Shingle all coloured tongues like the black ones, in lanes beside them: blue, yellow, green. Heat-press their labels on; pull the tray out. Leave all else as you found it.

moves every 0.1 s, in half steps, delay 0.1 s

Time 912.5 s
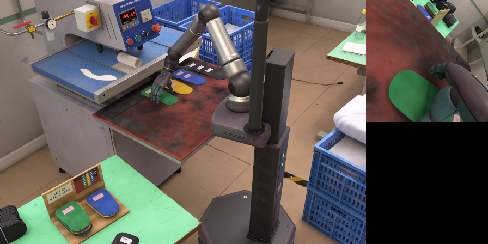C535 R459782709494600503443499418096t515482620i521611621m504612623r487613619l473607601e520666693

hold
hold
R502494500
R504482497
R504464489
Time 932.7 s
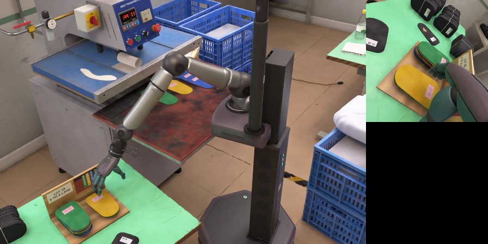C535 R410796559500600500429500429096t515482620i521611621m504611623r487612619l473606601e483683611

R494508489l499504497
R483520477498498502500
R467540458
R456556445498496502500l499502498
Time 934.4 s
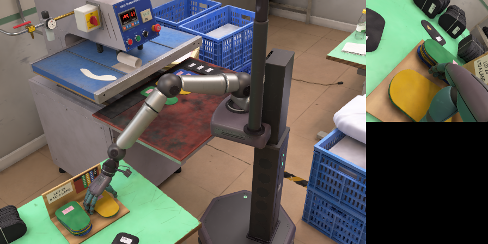C535 R401813548498600498431497428096t515483621i521610622m504609623r487610619l472606601e477703604

Rt500510501i500490501m500487500r500487501
Rt500506500i500489500m500488500r500488500l500499501
Rt500494499i500501500m500501500r500496500l500498501
Rt500499500i500502500m500503500
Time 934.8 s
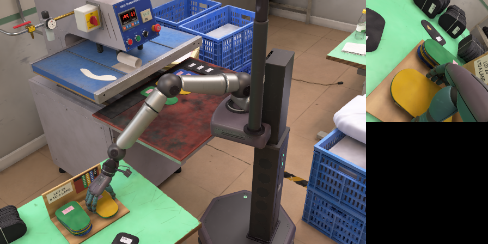C535 R401813548498600498431497428089t515492623i521596625m504595625r487594622l472597606e477703604

hold
Rt500508502i500494500m500494500r500499500l500494502
Rr500499500
R502494502
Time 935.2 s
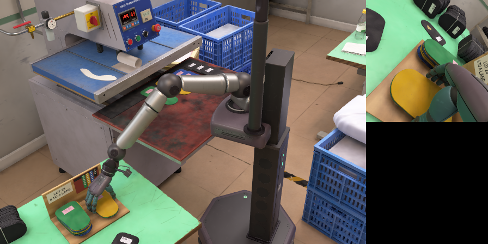C535 R401813548498600498431497428091t515491624i521596626m504597625r487594622l472594607e477703604

R504486499m500497500
R504468499
R505442497e518462490
R507412496e528442488
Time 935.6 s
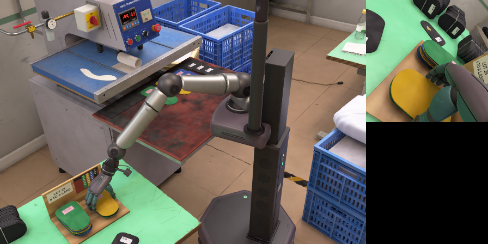C535 R401811548498600498431497428089t515491624i521595625m504595625r487593622l472589609e477702604

R509384496e540424486
R509364496500498500500e548416486
R511354496e553416487
R516360511500498500500e553414500
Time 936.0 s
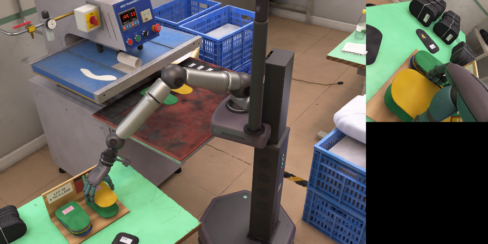C535 R402795547497600498431497427089t515491624i521595625m504595625r487593622l472589609e483691603

R529372533
R542400567502498502500
R554434597502496502500
R563468620
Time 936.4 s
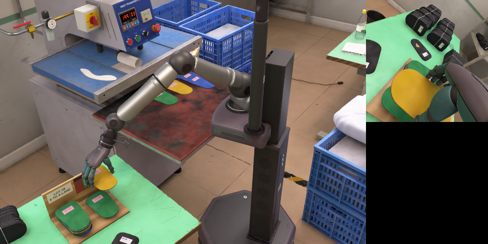C535 R405774551497600498432496427089t515491624i521595625m504595625r487593622l472589609e491676605

R569488629500496500500
R571496631502496500500
R571496631502496500500e527450605
R569498631502496500500e530456600
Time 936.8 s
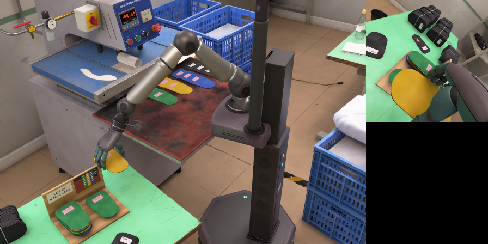C535 R415770571496600498433496426089t515491624i521595625m504595625r487593622l472589609e495664622

R569498631502496500500
R569500631
R569498631502496500500
R569500633
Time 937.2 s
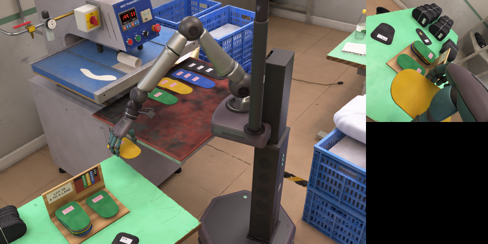C535 R426770591496600499435497424089t515491624i521595625m504595625r487593622l472589609e501657639

R569498631502496502500
R569500631e555478573
R569500631502496500500e557480560
R569500631500496500500e557482550
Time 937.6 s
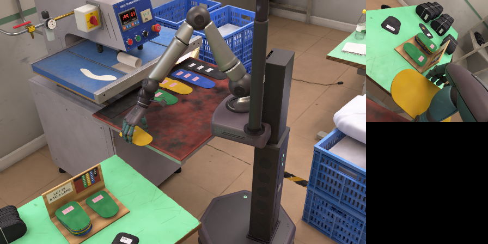C535 R437770613495600500436497423089t515491624i521595625m504595625r487593622l472589609e509653654

R569498631500496500500
R569498633
R569498633502496500500
R569500631
